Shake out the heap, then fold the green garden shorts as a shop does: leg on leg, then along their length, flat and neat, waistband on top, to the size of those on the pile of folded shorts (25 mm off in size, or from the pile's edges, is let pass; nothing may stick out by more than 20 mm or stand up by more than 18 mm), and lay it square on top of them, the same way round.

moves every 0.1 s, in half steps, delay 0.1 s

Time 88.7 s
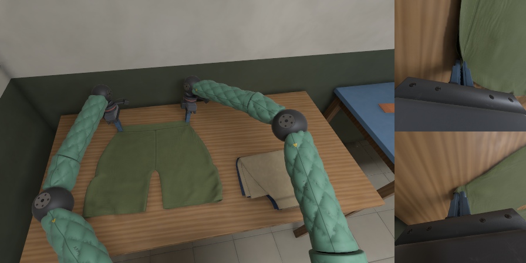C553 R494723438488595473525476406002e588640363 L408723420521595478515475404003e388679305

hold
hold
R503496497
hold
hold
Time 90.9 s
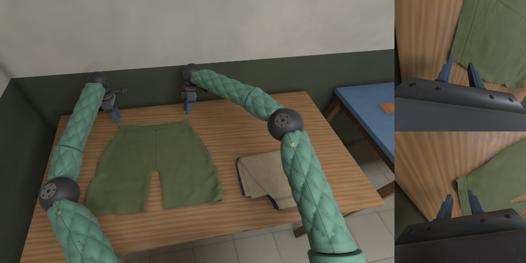C553 R493709443488595472526476406036e584637362 L407709426521595478515475404036e394672311

R502498499 L503494497
hold
hold
hold
R505496497502496500500 L518490486501496502500e508500508
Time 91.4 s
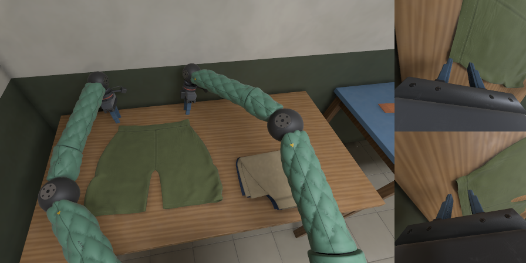C553 R493709443488595472526476406036e584637362 L407709425521595478515475404036e394672310

R505494495504490501500 L535484474501488504500e493500494
R508494494506482501500 L555476462502480507500e482506481
R510494494506476500500 L569472453504476507500e478510480
R509496496508474500500 L576474451504474509500e481508479
R507496496508474500500 L576476451504474509500e484504482
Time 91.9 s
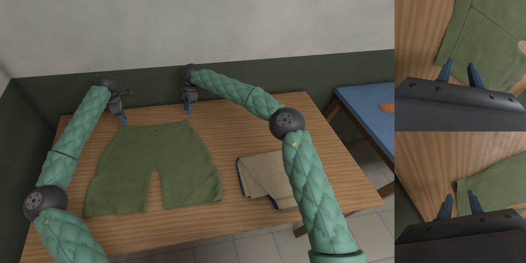C553 R495709442492597476542481411036e585636361 L422704415517597485534480408036e385671301

R509496496508474500500 L576478451504474509500e487504485
R507496496508474500500 L577478449504474509500e492502492
R507496496508474502500 L575482448504474509500e494502492
R507494496508474502500 L575482448504472509500e497498495
R507498496508474500500e481520501 L575486448504472509500
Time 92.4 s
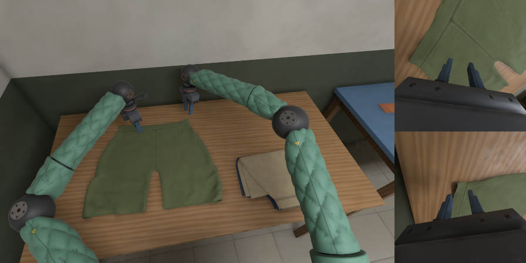C553 R496709441497598482563488423036e587634361 L442699402511599493557488419036e380669295

R507496498508474500500 L573484448504474509500e501502502
R505492497508476500500 L573484448504474507500e503502505
R507500496508474500500 L575494446502474509500
R505498497508474500500 L573490446502474509500
R505498497508476502500 L573494446504474509500
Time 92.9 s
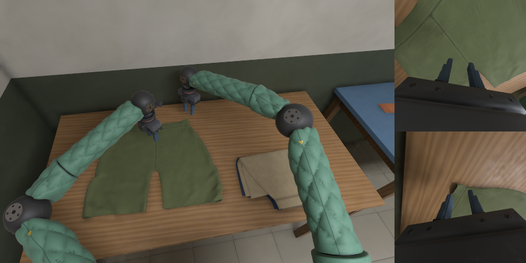C553 R497708441501599488578492439036e588630360 L459697390504600498575496434036e380668294

R503496497506476501500 L574496444502474507500
R503496495504476501500 L574496444501474502500
R501498494502476500500 L574498444500474500500e516498518
R501498496504476501500 L574500444498476500500
R503498497503478503500 L574502444498476500500
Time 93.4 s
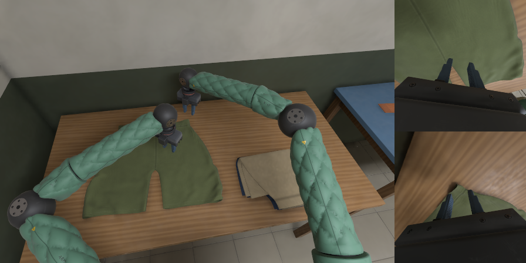C553 R497709440502600493591495460036e590630360 L481698373500600500590500456036e383666298

R503494497501478502500 L576502445500476500500
R503498495501478502500 L574506444500476500500
R501500494504476501500e486516505 L574508444499476498500
R503500497504476501500 L572510442499476498500
R499498496501478502500 L572510442500476500500
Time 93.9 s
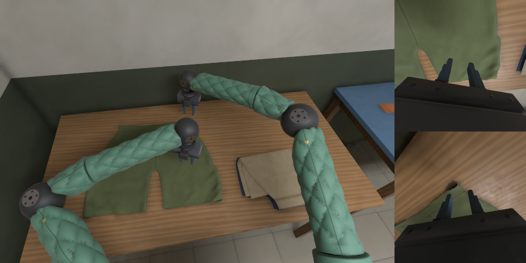C553 R497709440502600496598498481036e592629360 L501700358500600500598500478036e389665305

R501500496501478502500 L572512444500476500500
R501502496504478501500 L574514444500476500500e538502536
R501502496504478501500 L572516444498476500500e535500533
R500500494501476502500 L573516440498474500500e540504537
R499500496501476502500 L573520438500474500500e546514540
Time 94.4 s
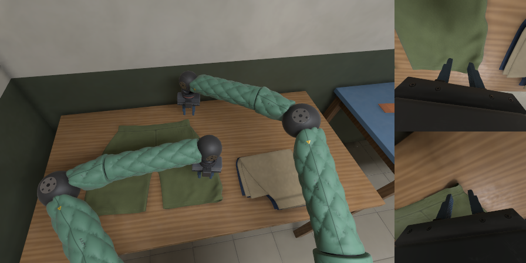C553 R497710439501600498600499502036e594631361 L520705343500600500600500501036e399664315

R500500498503478503500 L570520443500476500500e544512538
R501504496504482501500 L557518454500482500500e537516532
R501500496502488500500 L541510467500486500500e527514523
R501496496500494500500 L521504481e514506510
Le502510500
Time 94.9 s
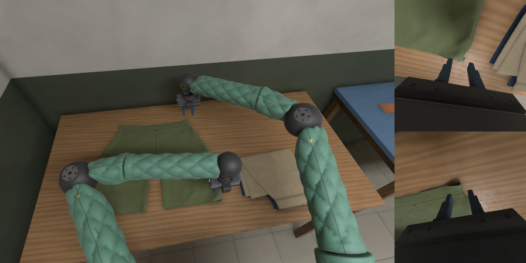C553 R496711439500600500599500517036e595631361 L533709332500600500599500517036e409665322

L502496499
hold
R502496499
hold
L502500500
L502502500
